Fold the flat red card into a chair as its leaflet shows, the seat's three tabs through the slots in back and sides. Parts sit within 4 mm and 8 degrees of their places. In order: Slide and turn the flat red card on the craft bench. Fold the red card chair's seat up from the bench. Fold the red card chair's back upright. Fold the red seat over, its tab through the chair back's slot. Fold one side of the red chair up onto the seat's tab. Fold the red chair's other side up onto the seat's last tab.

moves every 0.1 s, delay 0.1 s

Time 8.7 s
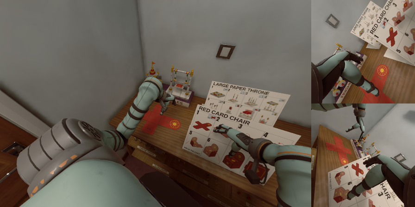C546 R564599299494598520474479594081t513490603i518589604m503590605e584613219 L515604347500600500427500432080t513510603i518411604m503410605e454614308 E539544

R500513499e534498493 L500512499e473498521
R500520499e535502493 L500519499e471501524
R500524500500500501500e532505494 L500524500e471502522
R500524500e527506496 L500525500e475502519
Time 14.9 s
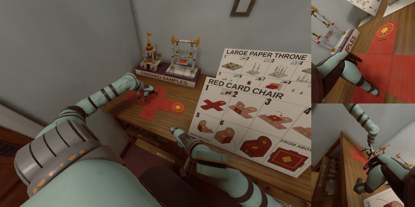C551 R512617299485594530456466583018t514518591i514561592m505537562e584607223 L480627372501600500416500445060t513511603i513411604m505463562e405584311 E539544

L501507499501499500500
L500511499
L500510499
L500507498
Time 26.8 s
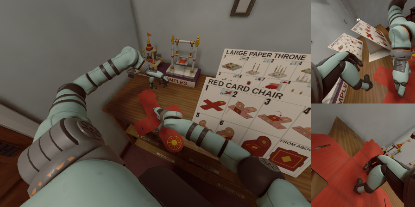C551 R490634339488597522453475585018t514518590i514561592m505537562e559585260 L497593355515596478401516502018t514482590i514439592m505463562e410566325 E539544

R509480479504499502500t500500501e531493496 L496515472505495498500
R516483461506499504500t499501499e543507482 L497521466506494497500
R521488451508500505500e545521468 L498527467507494498500
R523491448509500505500 L499532472507494499500
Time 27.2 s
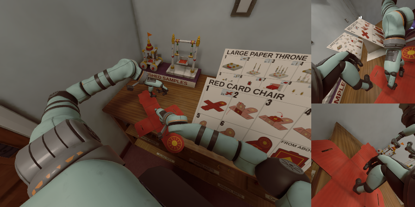C551 R495628330485595527454469583020t515517592i514561592m505537562e572583256 L496600344519597487402519496018t514482590i514439592m505463562e402570315 E539544

R523493448509499505500t499501499e535532450 L499537479506495499500
R524495449509499505500 L499540485505496500500
R525496449511500506500 L500541488504497501500
R524497450513500507500 L501538491504498501500
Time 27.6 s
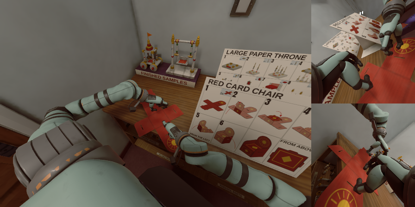C551 R505625309478589540456454578018t514518591i514561592m505537562e588596236 L496616336521598498403521490018t514482590i514439592m505463562e398580305 E539544

R522502456514500508500 L500530494
R518506465515500508500 L500522497502500500500
R513507474513500507500 L500515499
R508507482509500505500 L500510499
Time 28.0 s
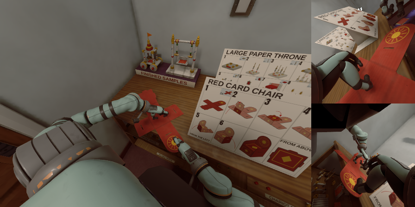C551 R514625292468576557463435566018t514518591i514561592m505537562e594607205 L496631334521598502403521489018t514482590i514439592m505463562e399589299 E539544

R504505491 L500508500
R502501497 L500507500
R501499499501500500500
L500503499t499500501
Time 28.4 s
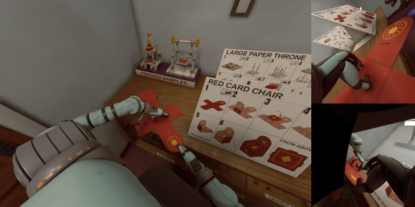C551 R516627288465570562466428561018t514518591i514561592m505537562e591610193 L496635334521598502403521490018t514482590i514439592m505463562e401591298 E539544

hold
hold
R500506501502500501500 L500502500500500500500t500501502e502505497
R499513502504500503500
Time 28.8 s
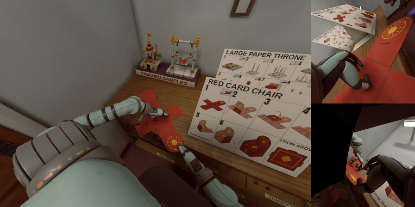C551 R516627288465569563466428560018t514518591i514561592m505537562e590611193 L496635334520598502403520489017t514481589i514439592m505463562e401591299 E539544

R497515504505500503500 Lt499502503
R496515507505500502500
R494512511503500501500
R493507514502500501500
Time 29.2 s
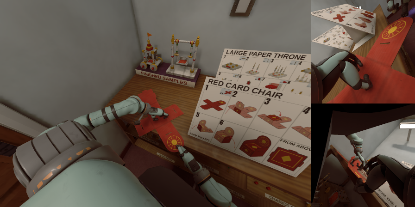C551 R515633290462563567469423555018t514518591i514561592m505537562e579616187 L496635334520598502403520489017t514481590i514439592m505463562e401591298 E539544

R493497514 L501502500t500503503
R493487513
R495477509499501499500
R498470505498501499500t500502500i500497500 Lt499503503
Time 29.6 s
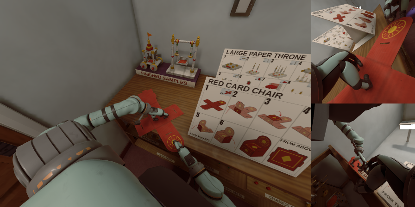C551 R512633296461562568470421554018t514518591i514561592m505537562e575618193 L496635334520598502403520489017t514481590i514439592m505463562e401591298 E539544

R498468504497500499500t500505500i500495500e533481531 Lt499504503
R497469506496499498500t500499500i500495500e530479536
R496471510494500497500t500499500i501495500e524477540
R495473513492500496500i501495500e519475545
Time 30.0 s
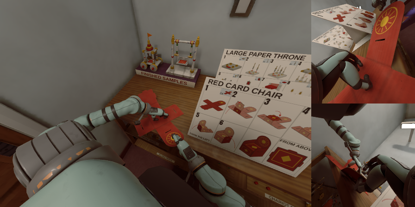C551 R510620299463565566468424557014t514520591i514557592m505537562e587611206 L496635334520598502403520489017t514482591i514439592m505463562e401592298 E539544

R494476516491500495500i501495500e514473548
R492479517490500495500i500495500e509472548
R493483517490500495500i500495500e504473543 Lt499504502
R493486515491500495500i500495500
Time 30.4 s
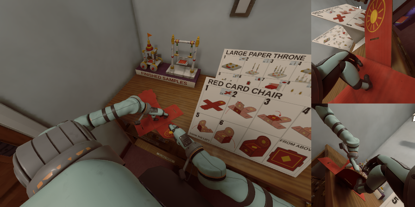C551 R508610305468576557463435567013t514518591i515552592m505536562e593600226 L496635334520598502403520489017t514482591i514439592m505463562e401591298 E539544

R494488514491500495500i501495500
R493489513490499495500i501495500 Lt499504502
R494490514490500494500i501495499
R494491514490500494500t500504499i500497498
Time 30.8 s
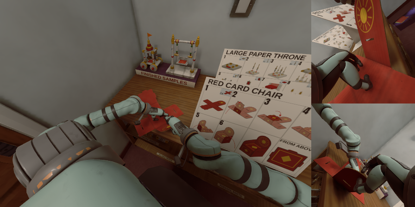C551 R505606311474586545458448575011t514518591i516546592m505536562e592589241 L496635334520598503403520489018t514482590i514439592m505463562e401591298 E539544

R493492513489500494500t501509497i501495495m500500498
R494493513488500494500t501514495i502491493m501500497
R494494514488500494500t501512495
R494495513489500494500t501511496i501492496m500500497
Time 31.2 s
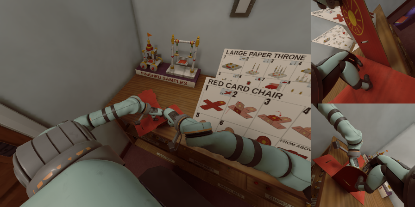C551 R502603317483594530454466582000t515526589i517540588m505536560e588577253 L496635334520598502403520489017t514482590i514439592m505463562e401591298 E539544

R495496510491500494500t501511496i501491496
R497497508493500496500i502490496m500500497
R498498504496500498500t502513494i502489494
R500499501t502514493i502489493m500500497 Lt499505503
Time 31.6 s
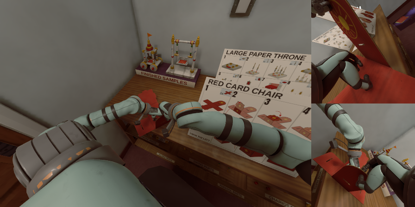C551 R500602321491598516452482586000t515527590i517538589m505537558e582566261 L496635334520598503403520489017t514482590i514439592m505463562e401592298 E539544

hold
R501500500500500500500
R500501500498500499500m500501498
R500503501495500497500
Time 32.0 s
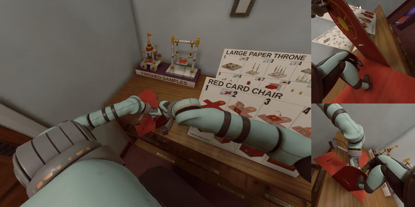C551 R500602321492599514452484586000t515527590i517538589m505537555e582565262 L496635334520598502403520489017t514482591i514439592m505463562e401592298 E539544

R500505501493500496500
R500506501492500496500
R500507501493500496500 Lt500505502
R500507501494500497500
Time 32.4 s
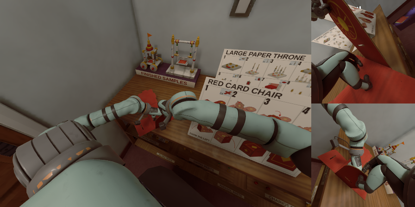C551 R500602322498600504451496587000t515527590i517538588m505538553e579561265 L496635334520598503403520489018t513482591i514439592m505463562e401592298 E539544

hold
Ri502491495
R500506500
hold
L499501500t500509502i500496500
R500505501500500499500 L499493501t499512502i499494500
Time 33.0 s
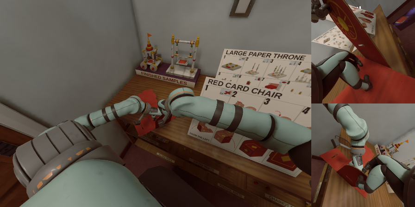C551 R500603322499600500451500587000t515527590i517537587m505538553e577560266 L496635334520598503403520489018t513482590i514439592m505463562e401592298 E539544

R499504501499500499500 L498483504t499513502
R499504501499500499500 L496472512499504499500t500505500
R500505501499500499500 L495468520497508500500t500497499
L494470528495513502500t500495498e508475532
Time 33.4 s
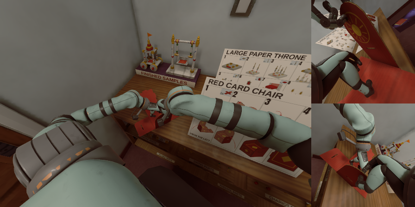C551 R500602322501600498451502587000t515527590i517538587m505538553e576559266 L495626338520598500402520493032t513493592i513434592m505463562e400586302 E539544

L493473534494516502500
L493476540494517501500t500498499
L493479543495516502500
L492482544496513502500t500499500
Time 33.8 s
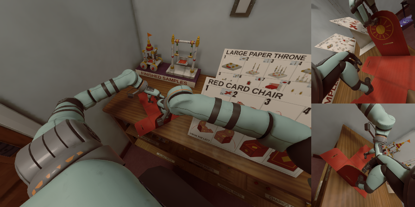C551 R500602322501600498451503587000t515527590i517538587m505538553e576558266 L491616354516598488403518515027t513489591i513434592m505463562e405577316 E539544

L490485545497510502500
L488490546498506501500
L487495545
L489505534
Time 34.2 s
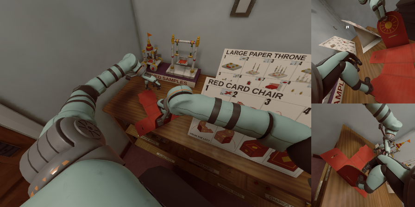C551 R500602322501600498451502587000t515527590i517538587m505538553e576558266 L486610374513597481405518527026t513488591i513434592m505463562e419572328 E539544

L493514520
L496512508
hold
L500500499
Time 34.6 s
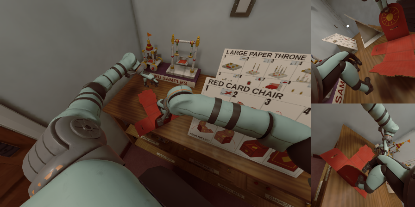C551 R500602322501600498451503587000t515527590i517538587m505538553e576558266 L483614381513597482405518527026t513488591i513434592m505463562e427572332 E539544

hold
L501500498
L504506493
L507512487
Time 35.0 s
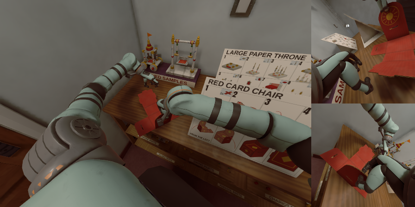C551 R500602322501600498451502587000t515527590i517538587m505538553e576558266 L483615381513598482405517527026t513488591i513434592m505463562e427573332 E539544

L509508481
L512499478500499500500
L512486478499498500500
L511476479498496500500
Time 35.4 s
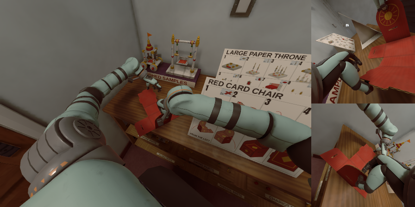C551 R500602322501600498451503587000t515527590i517538587m505538553e576558266 L488617373512598482405517526026t513488591i513434592m505463562e423576329 E539544

L513472477496495500500
L515473473495494499500
L517477469492492500500
L519482467488490500500
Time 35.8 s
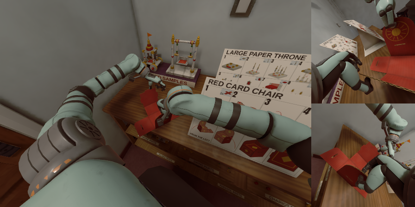C551 R500602322501600498451503587000t515527590i517538587m505538553e576558266 L494606362514596478403518516027t513488591i513434592m505463562e416571327 E539544

L518488469486489499500
L516494472485489499500
L514498474485490498500
L512501476484491497500t501500500
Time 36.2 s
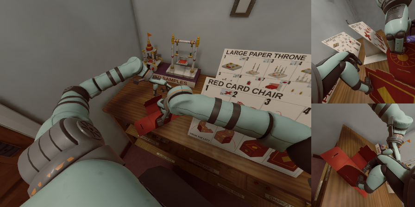C551 R500602322501600498451503587000t515527590i517538587m505538553e576558266 L502602349520590461402520496027t513488591i513434592m505463562e412570325 E539544

L509503479484492496500
L507505480484493496500
L505506480484493495500
L503508480484493495500
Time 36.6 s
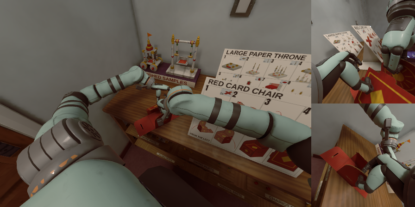C551 R500602322501600498451503587000t515527590i517538587m505538553e576558266 L506603339530577444405522479027t513488591i513434592m505463562e410574322 E539544

L502510480485494495500
L501510480486495494500
L500510483488497495500
L500509487491498497500
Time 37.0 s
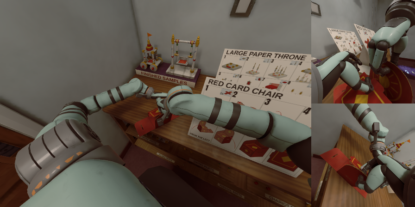C551 R500602322501600498451502587000t515527590i517538587m505538553e576558266 L508607330542560431409524466027t514488591i513434592m505463562e408582315 E539544

L499508494496498499500
L498508500501498501500t499500500
L497507504506496502500
L496507505509493503500
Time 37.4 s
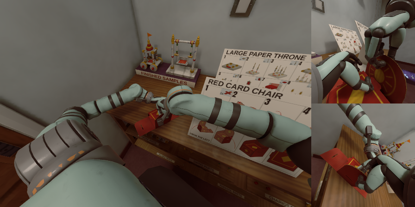C551 R500602322501600498451502587000t515527590i517537587m505538553e576558266 L507611328544557431411524462026t514487591i513434592m505463562e407586311 E539544

L495507504510492504500t499501500
L495506504510492505500
L496505504509492505500
L496504504508493504500t498501500
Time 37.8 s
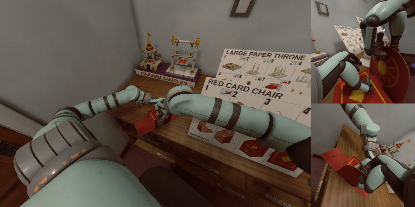C551 R500602322501600498451502587000t515527590i517538587m505538553e576558266 L505615331547569446414524455026t514488591i513434592m505463562e403583309 E539544

L497504503505495502500
L499505501503497501500
L500504500502499501500
L500503499
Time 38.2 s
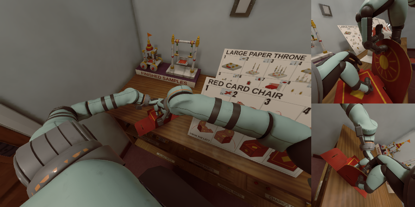C551 R500602322501600498451502587000t515527590i517537587m505538553e576558266 L504617333548574454416524451027t512488590i513434592m505463562e400580308 E539544

L501502498
L501502498t500501500
hold
hold
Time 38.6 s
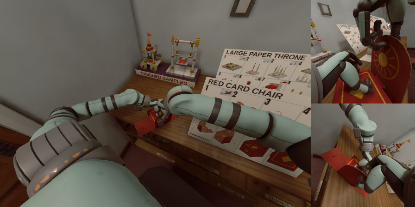C551 R500602322501600498451502587000t515527590i517538587m505538553e576558266 L504618332548575454416524451027t512488590i513434592m505463562e400581308 E539544

Lt501500500
hold
hold
hold
L500499499
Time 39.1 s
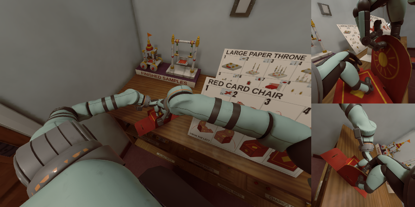C551 R500602322501600498451502587000t515527590i517538587m505538553e576558266 L504618332548575454416524451027t514488591i513434592m505463562e400581308 E539544

hold
hold
R499505501498500499500
R498505503497500499500
R498506504497501498500 L500499499
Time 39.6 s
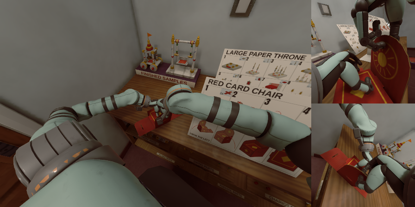C551 R499602323502600496451505587000t515527590i517538587m505538553e575558267 L504618332548575454416524451027t514488590i513434592m505463562e400581308 E539544

R498506504496501498500 Lt499500500
R498505504496500498500
R498505504497500498500
R498506504497500498500
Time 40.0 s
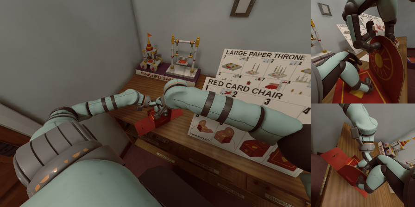C551 R499602324505599490451511587000t515527590i517537587m505538553e571556268 L504618332548575454416524451027t513488590i513434592m505463562e400581308 E539544

R498506504496500498500e490497503
R498506504496500498500e489494504
R498506503497500498500e490494503
R499506502
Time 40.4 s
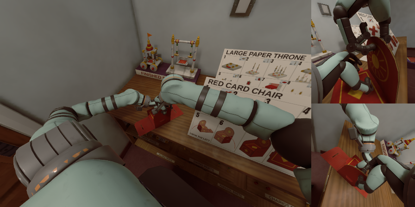C551 R498602326508599485451517586000t515527590i517537587m505538553e567553270 L504618332548575454416524451027t513488590i513434592m505463562e400581308 E539544

hold
hold
L500494506502503503500t500498500i500503500
R501507499e499498501 L500489512504506506500t501495500i501505500
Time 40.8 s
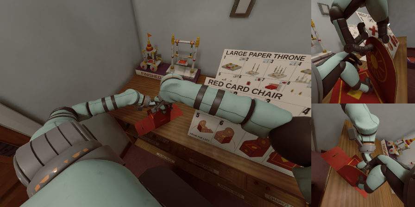C551 R497603327508598484451518586000t515527590i517537587m505538553e565552270 L504618332547575454415523452027t513488590i513434592m505463562e400581308 E539544

Re499495502 L502489515506509509500i501505500
R500507499499500499500 L505493516507511510500
R500507500e497497501 L506496516508512510500
Re497495501 L506497515510513510500t500499500
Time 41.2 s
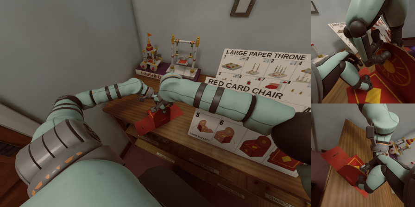C551 R497602327509598483452519585000t515527590i517537587m505538553e565549271 L505615339529585455407515467019t514483590i514439592m505463562e405574317 E539544

L506498515511513510500t499502500i500502500
Re498498501 L507499517511513509500t500498499i501506498m500500499
R501506499499500500500 L508499518511513508500t500499500i500501500m500500501
Re497497501 L508497517511514508500i499498500
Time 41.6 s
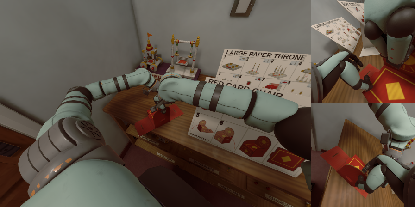C551 R497603327509598483452520585000t515527590i517537587m505538553e564545271 L507615347509594466401505488017t514482590i515442591m505463562e414571326 E539544

L510497516511514508500i499497501m500500501
L512497516512513507500
R501507499 L516501512512513507500
L519507508512513507500
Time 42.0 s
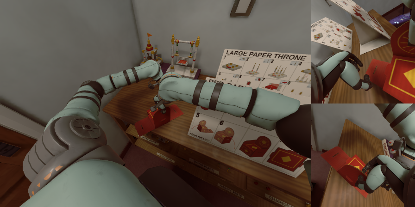C551 R497603327509598482452520585000t515527590i517537587m505538553e563544271 L511615355492598482401493509017t514482590i514440592m505464563e426570333 E539544

L523518502512513506500
L524527496512512505500
L521527493510509504500
L515521493506506503500
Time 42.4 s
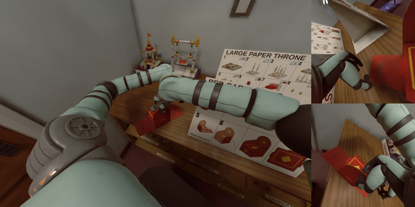C551 R497603327509598482452520585000t515527590i517537587m505538553e563544271 L520625356481598502405481525017t514482590i514440592m505464563e439574336 E539544

L507511495503503501500
hold
hold
hold
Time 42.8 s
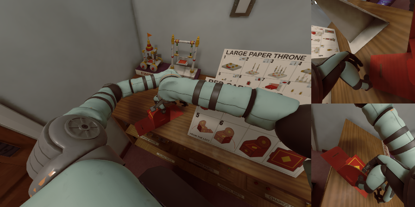C551 R497603327509598482452520585000t515527590i517537587m505538553e563544271 L523629355480598506406479528017t514482590i514440592m505464563e443578336 E539544

L500507498
L499515497
L498514497
L498509498
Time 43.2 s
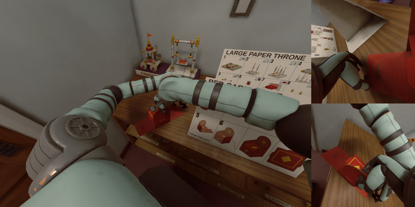C551 R497603327509598482452520585000t515527590i517537587m505538553e563544271 L523633354480598506406479528017t514482590i514440592m505464563e443579335 E539544

L496505498
L495501497
L494500496
L495499497
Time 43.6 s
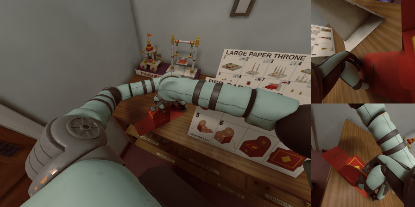C551 R497603327509598482452520585000t515527590i517537587m505538553e563544271 L521635353480598506406479528018t514482590i514439591m505464563e442581334 E539544

L496499497
hold
L498496497
L498491497i501504499
